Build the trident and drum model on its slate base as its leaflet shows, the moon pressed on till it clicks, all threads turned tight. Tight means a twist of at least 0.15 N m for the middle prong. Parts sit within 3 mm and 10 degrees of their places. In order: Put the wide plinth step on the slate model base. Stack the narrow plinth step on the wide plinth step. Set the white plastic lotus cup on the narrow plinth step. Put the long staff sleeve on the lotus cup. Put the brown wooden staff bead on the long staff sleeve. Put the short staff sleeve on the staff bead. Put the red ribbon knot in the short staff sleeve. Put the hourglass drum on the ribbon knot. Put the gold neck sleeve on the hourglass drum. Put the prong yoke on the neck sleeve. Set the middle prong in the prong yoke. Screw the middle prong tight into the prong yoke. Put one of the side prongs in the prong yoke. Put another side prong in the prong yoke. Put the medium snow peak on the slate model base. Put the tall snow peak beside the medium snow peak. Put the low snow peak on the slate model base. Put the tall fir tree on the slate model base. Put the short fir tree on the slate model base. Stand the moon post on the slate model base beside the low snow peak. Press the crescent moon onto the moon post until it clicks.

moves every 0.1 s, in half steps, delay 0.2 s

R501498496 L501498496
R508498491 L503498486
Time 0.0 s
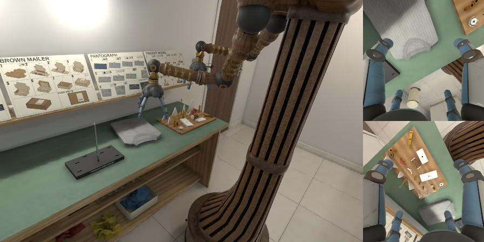C527 R542614642500600500443500418195t500390679i609500679m500609679r391500679e644550663 L467638553500600500556500583195t500610679i610500679m500390679r390500679e570575543

R519498483 L503500470
R536498472 L505500442
R552498461 L508498412
R552498463 L510498392
R538498470 L511500388
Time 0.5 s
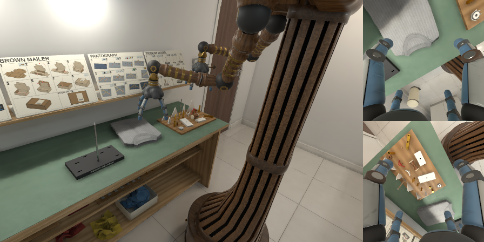C527 R547615638500600500443500418195t500390679i609500679m500609679r391500679e647551662 L467638544500600500557500582195t500610679i610500679m500390679r390500679e571577541

R519498483 L511502386
L509502388e493518474
R498500498 L507500387e486500501
L509500386e476486522
L511500386e471492513
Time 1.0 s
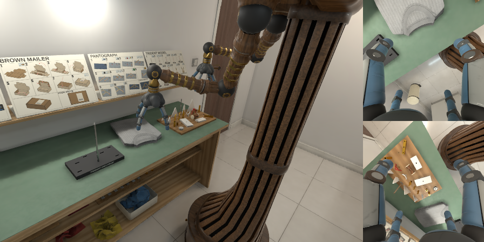C527 R554614634500600500443500418195t500390679i609500679m500609679r391500679e655552660 L470638517499600500557500582195t500610679i610500679m500390679r390500679e572584532

L513498386e468504496
L511500384e460500499
L511500386e452500495
L509500386e444498496
L509502386e441504487
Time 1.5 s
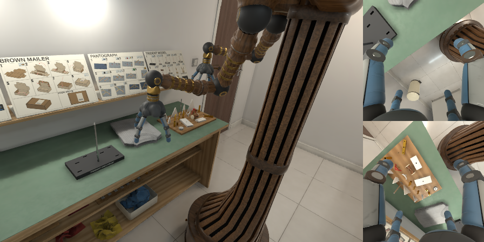C527 R554614634500600500443500418195t500390679i609500679m500609679r391500679e654552660 L473638483500600501557500582195t500610679i610500679m500390679r390500679e564583533

L511500388e434502484
L511500386e441512467
L511500388
L510500392
L508500410e464520451
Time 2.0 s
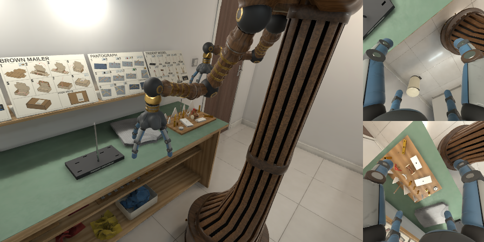C527 R554615634500600500443500418195t500390679i609500679m500609679r391500679e655552660 L476638456500600500557499582195t500610679i610500679m500390679r390500679e548585528

L507500438e461502481
L504500468e469492500
hold
hold
hold
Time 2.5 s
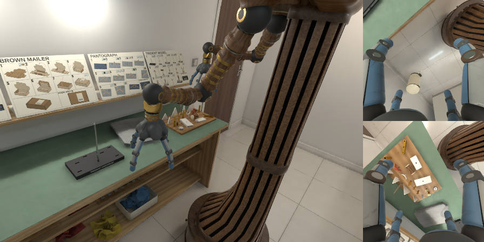C527 R554614633500600500443500418195t500390679i609500679m500609679r391500679e655552660 L478638436500600501557499582195t500610679i610500679m500390679r390500679e538588517

hold
L501500496
hold
R501496494 L499500494
hold
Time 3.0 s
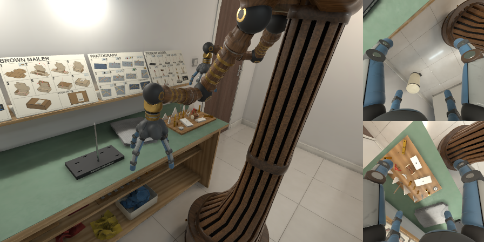C527 R554614634500600500443500418195t500390679i609500679m500609679r391500679e655552660 L478638436500600500556500583195t500610679i610500679m500390679r390500679e538588518

hold
Rt500497498i504500498m500498500r502500500
Rt500482490i512500494m500493502r507500502
Rt500479488i513500494m500485505r515500505
Rt500479487i514500493m500485504r515500504
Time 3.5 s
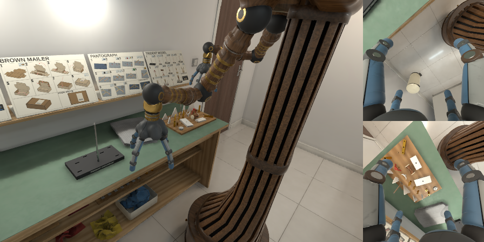C527 R554614633500600500443500418195t500390678i610500679m500609679r391500679e654552660 L478638435500600500556500583195t500610679i610500679m500390679r390500679e537588517

Rt500483487i512500493m500485503r515500503
Ri510500494m500489502r511500502
Rt500495495i509500493m500490501r510500501
Rt500499499i509500493m500492500r508500500
Ri508500494m500494500r506500500
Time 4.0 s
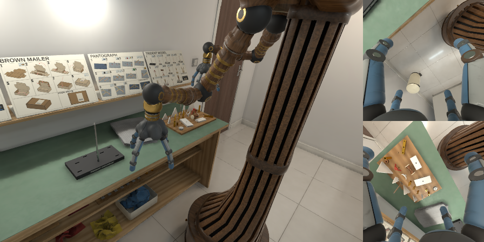C527 R554614633500600500443500418195t500359658i631500668m500588684r412500684e654552660 L478638435500600500556500583195t500610679i610500679m500390679r390500679e537588517

Rm500494500r506500500
Ri503500498m500495499r505500499
Rm500495499r505500499
Rm500496499r504500499
Rm500495499r505500499
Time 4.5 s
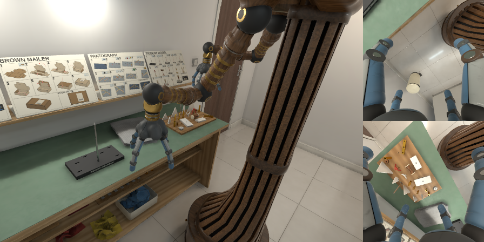C527 R554614633500600500443500418195t500359658i640500661m500578684r422500684e654552660 L478638435500600500556500583195t500610679i610500679m500390679r390500679e537588517

Rm500495499r505500499 B502505500
Rm500495499r505500499 B504514500
Rm500496499r504500499 B507525499
Rm500496499r504500499 B510535499
Rm500496498r504500498 B513544499
Rm500496498r504500498 B515551499
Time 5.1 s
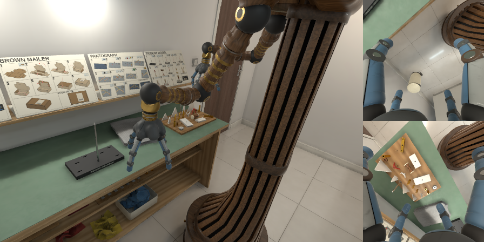C527 R551614630500600499443499418191t500359658i640500661m500570682r430500682e650552656 L474637433500600499557501582195t500610679i610500679m500390679r390500679e533588514

Rm500496498r504500498 B517556499
Rm500497499r503500499 B518560498
Rm500498499r502500499 B519563498
B519564498
B519563499
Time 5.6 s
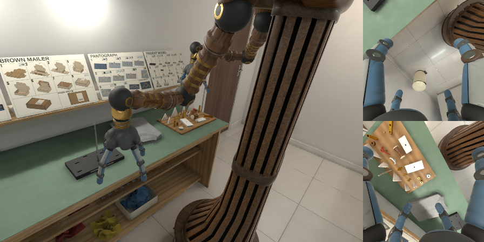C527 R530614613500600500443500418186t500359658i640500661m500564680r436500680e628552637 L452638416500600500557500582195t500610679i610500679m500390679r390500679e510588495

R501498496 B518561499
B517557499
B515552499
B513545499
B510536499
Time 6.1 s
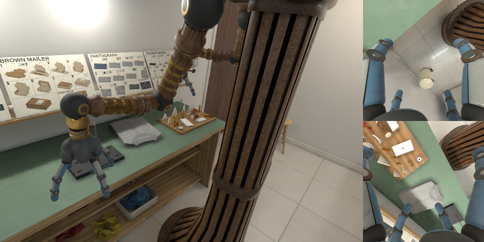C527 R500614589500600500443500418184t500359658i640500661m500562679r438500679e601552615 L422638393500600500557500582195t500610679i610500679m500390679r390500679e483588474

B508526499
R508500503 B505517499
hold
hold
hold
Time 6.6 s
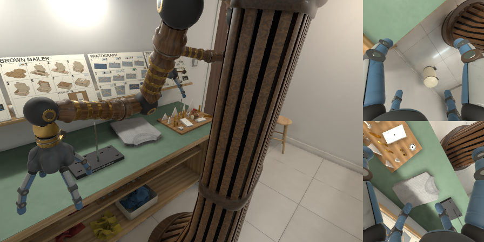C527 R486614578501600500442500418184t500359658i640500661m500562679r438500679e588552603 L407638381500600500558500582195t500610679i610500679m500390679r390500679e468588463

hold
hold
hold
hold
hold
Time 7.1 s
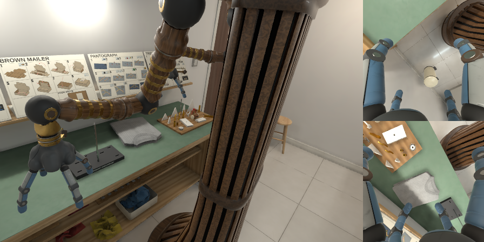C527 R487614579500600500442500418184t500359658i640500661m500562679r438500679e588552603 L407638382500600500558500582195t500610679i610500679m500390679r390500679e468588463

hold
hold
R502502498 L502502498
R500510498e496512501 L500512498e500510500
R499520496e496524501 L500524498e498524500
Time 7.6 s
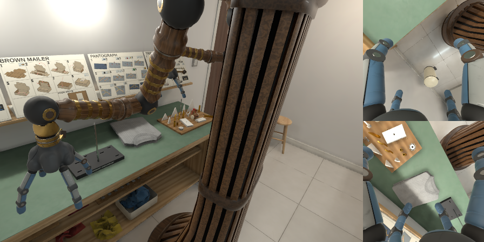C527 R487614578500600500442500418184t500359658i640500661m500562679r438500679e587552603 L407638382500600500558500582195t500610679i610500679m500390679r390500679e468588463

R499532496e496536501 L501534496e498536500
R500542498e496542499 L501542496e500540500
R502550498e498544498 L500552498e502540502
R502546498e498542500 L500548498e502540502
R501542496e496542499 L500542498e500540502
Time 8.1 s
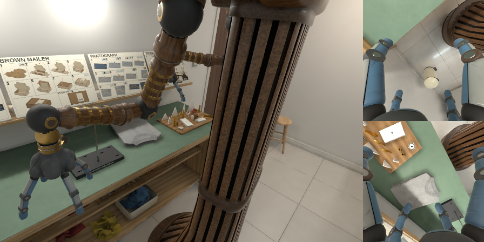C527 R487622578500600500442500418184t500359658i640500661m500562679r438500679e587559603 L407645382500600500558500582195t500610679i610500679m500390679r390500679e468595463

R501538496e496540501 L500538498e500540500
R500538498e496540501 L502538498e500540500
R500538498e498540502 L502540498e500540502
R500540498e496542501 L500542498e500540502
R502536498e496540501 L500540498e498540500
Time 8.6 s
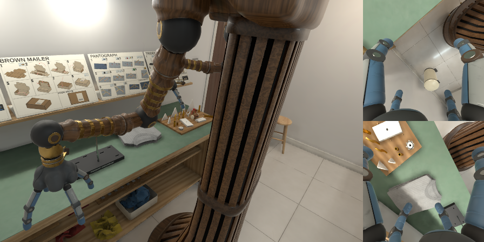C527 R487634578500600500442500418184t500359658i640500661m500562679r438500679e587570603 L407658382500600500558500582195t500610679i610500679m500390679r390500679e468606463

R503536496e498540502 L501538496e498540500
R501538496e496540501 L501538496e500540500
R500540498e496542499 L500542498e500540500
R500540498e496542499 L500542498e500540502
R500538498e496540501 L500540498e500540500
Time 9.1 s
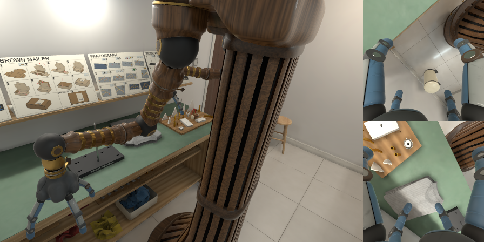C527 R487645578500600500442500418184t500359658i640500661m500562679r438500679e588582603 L407669381500600500558500582195t500610679i610500679m500390679r390500679e468617463

R500538498e496538501 L500538498e500540500
R500536498e498538502 L502538498e500540502
R503530496e495538503 L502532498e498540502
R503518496e495530503 L500520498e496532499
R500506498
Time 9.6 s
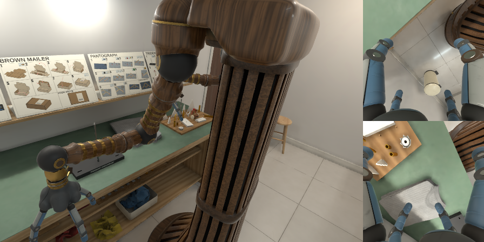C527 R487656578500600500442500418184t500359658i640500661m500562679r438500679e587593603 L407680382500600500558500582195t500610679i610500679m500390679r390500679e468628463

hold
hold
hold
hold
hold
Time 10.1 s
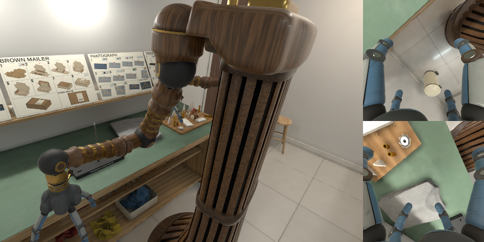C527 R487658578500600500442500418184t500359658i640500661m500562679r438500679e587596603 L407682382500600500558500582195t500610679i610500679m500390679r390500679e468632463

Le517514483
Le535528466
Le538530458
Le536528458
Le535526456
Le533524455
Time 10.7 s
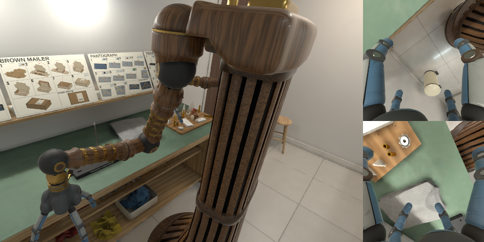C527 R487658578500600500442500418184t500359658i640500661m500562679r438500679e587596603 L407682382500600499558501582195t500610679i610500679m500390679r390500679e474637457

Le531522455
Le520514467
hold
hold
R502500498
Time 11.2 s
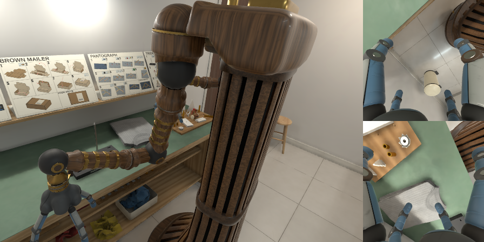C527 R487658578500600500442500418184t500359658i640500661m500562679r438500679e587596603 L407682382500600499558501582195t500610679i610500679m500390679r390500679e482643446

R513504506500504500500
R529508518502510500500
R550516536502520502500
R568522549502530502500
R581524558502542502500
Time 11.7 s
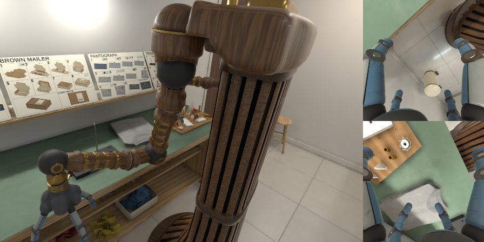C527 R490660580500600500439500421184t500359658i640500661m500562679r438500679e591596602 L407682382500600500558500582195t500610679i610500679m500390679r390500679e482643446

R584522560504552503500
R584522562506558503500
R582522560506560503500e578496453
R581526558504564503500e571480466
R579528557503564505500e566458482
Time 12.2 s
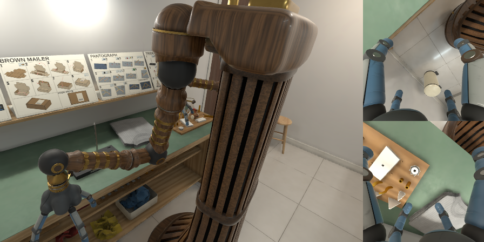C527 R510666597498600503412499452184t500359658i640500661m500562679r438500679e616600589 L407682382500600500558500582195t500610679i610500679m500390679r390500679e482643446

R575534555503562505500e560444493
R568540549503558507500e549438501
R554546538503548507500e533446508
R542546528501534504500e518456513
R525536517502520502500e505464517
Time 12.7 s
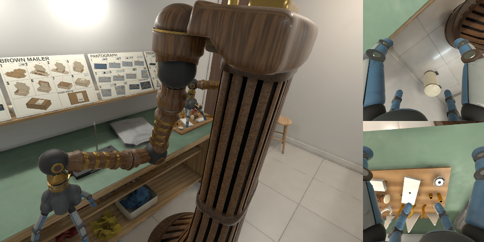C527 R531676612496600507401495510184t500358658i640500661m500562679r438500679e634588584 L407682382500600500558500582195t500610679i610500679m500390679r390500679e482643446

R515526509502512502500e496466522
R508514501e494470521
R504506499500502500500e493480517
Re494490511
hold
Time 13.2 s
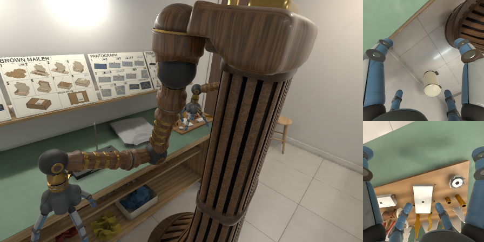C527 R537685617495599509405493529184t500358658i640500661m500562679r438500679e636578589 L407682382500600500558500582195t500610679i610500679m500390679r390500679e482643446

hold
hold
hold
R500504498
R500510498
R500516498
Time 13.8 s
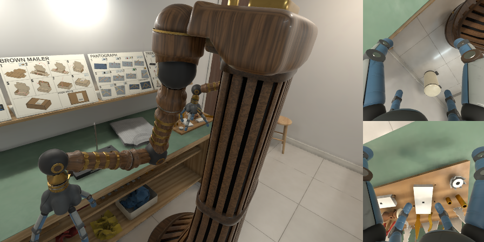C527 R537686618495599509405493530184t500358658i640500661m500562679r438500679e635577590 L407682382500600500558500582195t500610679i610500679m500390679r390500679e482643446

R500520498
R502516498
R500510498
hold
hold
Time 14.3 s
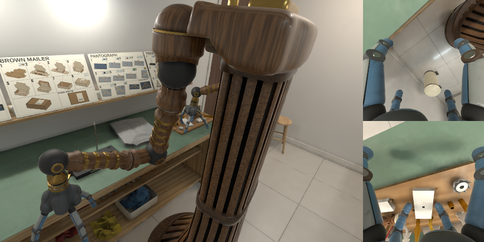C527 R538690618495599509405493530184t500358658i640500661m500562679r438500679e634579589 L407682382500600500558500582195t500610679i610500679m500390679r390500679e482643446

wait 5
Rm500495501r505500501
hold
Rm500495501r505500501
Rm500494500r506500500
Rm500493500r507500500
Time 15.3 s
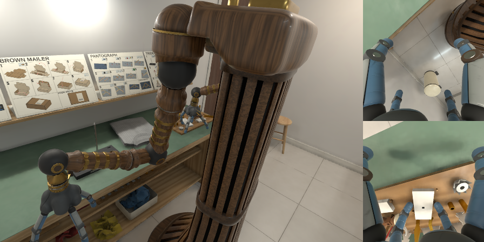C527 R537691618495599509405493530180t500358658i640500661m500558680r442500680e634580589 L407682382500600500558500582195t500610679i610500679m500390679r390500679e482643446

Rm500493500r507500500
Rm500493499r507500499
R500498498m499492499r508501499
Rm498491498r509502498
Rm496491498r509503498
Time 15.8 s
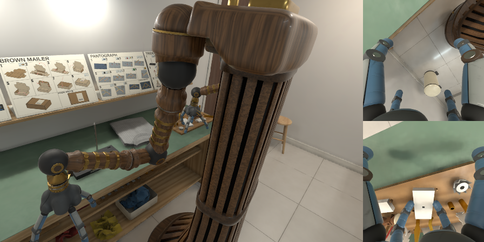C527 R537691618495599509405493530173t500358658i640500661m501551680r449499680e634580589 L407682382500600500558500582195t500610679i610500679m500390679r390500679e482643446

Rm494491498r509505498
Rr509506498
R500496498
R500492498
R500486498
R500480498
R500476498
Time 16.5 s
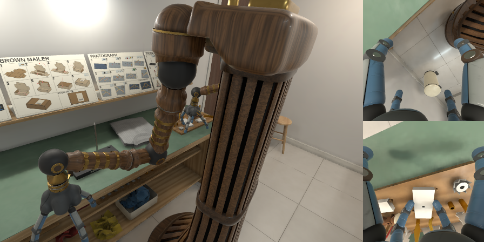C527 R537690618495599509405493530171t500358658i640500661m502549680r451498680e634580589 L407682382500600500558500582195t500610679i610500679m500390679r390500679e482643446

R500478498
R500486498
hold
hold
hold
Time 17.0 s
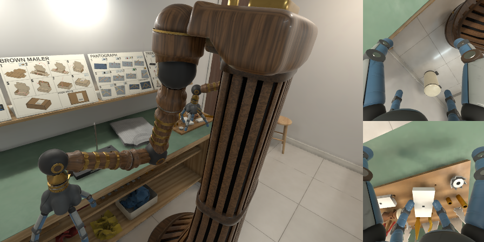C527 R537686618495599509405493530171t500358658i640500661m502549680r451498680e635577590 L407682382500600500558500582195t500610679i610500679m500390679r390500679e482643446

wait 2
R494484491
R485468481500504500500
R470452464500508500500
R454442451500512500500
R440440438500516498500
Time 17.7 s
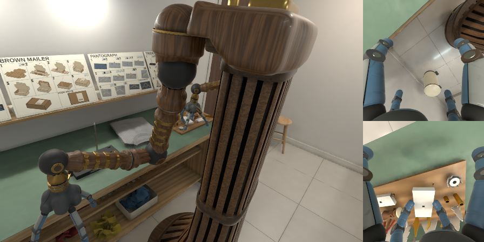C527 R536683616495599509405493531171t500358658i640500661m502549680r451498680e635577590 L407682382500600500558500582195t500610679i610500679m500390679r390500679e482643446

R433446431500516498500
R430452430500518500500
R428456430500518500500e429532530
R428460428500518498500
R426462427500518498500
